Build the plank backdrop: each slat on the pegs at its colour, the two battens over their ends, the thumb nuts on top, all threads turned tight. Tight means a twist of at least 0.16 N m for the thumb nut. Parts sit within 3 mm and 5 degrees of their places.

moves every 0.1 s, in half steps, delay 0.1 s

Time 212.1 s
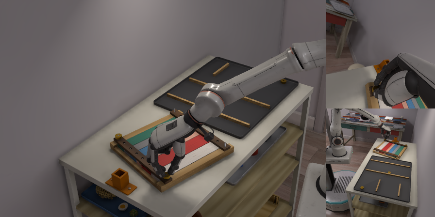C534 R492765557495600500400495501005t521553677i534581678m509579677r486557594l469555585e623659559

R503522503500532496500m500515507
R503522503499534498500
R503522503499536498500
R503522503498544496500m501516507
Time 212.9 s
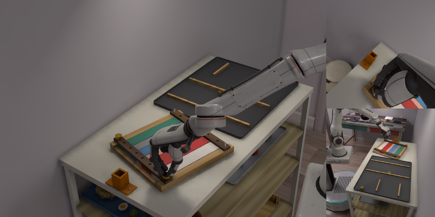C534 R492765556495600502418495557008t521551677i534581678m509580678r486557594l469555585e618660555

R503520503498558496500
R503520503498558496500
R503520503498558496500
R502520506498558496500
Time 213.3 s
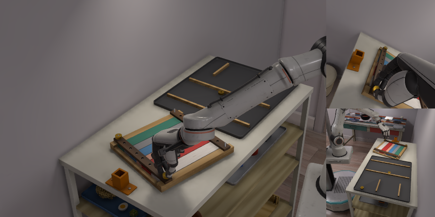C534 R492765556496600503450495587008t521552677i534581678m509581678r486557594l469555585e608663551

R503520503498558496500
R503520503498558496500m500516506
R503520503497558499500m500515506
R504520505497558499500
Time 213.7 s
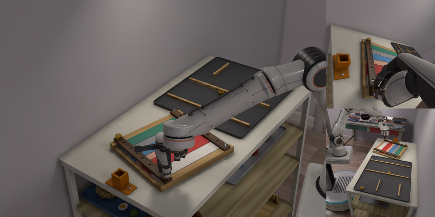C534 R491765556498600505492495600009t521552677i534581678m509582678r486557594l469555585e595670547

R504520505497558497500m500514506
R503520503497556497500
R503520503497558499500
R503520503497558499500m500513506
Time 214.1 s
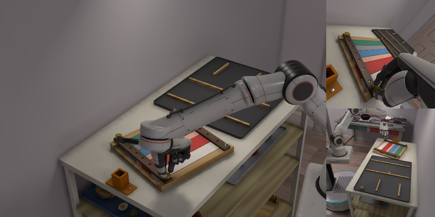C534 R491765556500600504535496594009t521552677i534581678m509583678r486557594l469555585e583679545

R503520501497558499500m501513506
R503520501497558499500
R503520501497556499500m501512506
R503520501496548500500
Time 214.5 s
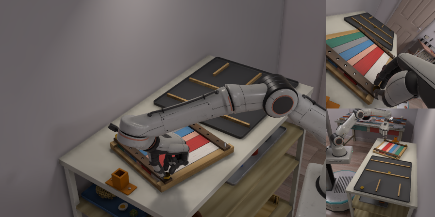C534 R491765557501600504571496570009t521552677i534581678m509583678r486557594l469555585e571690546

R503520501496536500500
R500520500497520499500m500512506
hold
Rm500512507
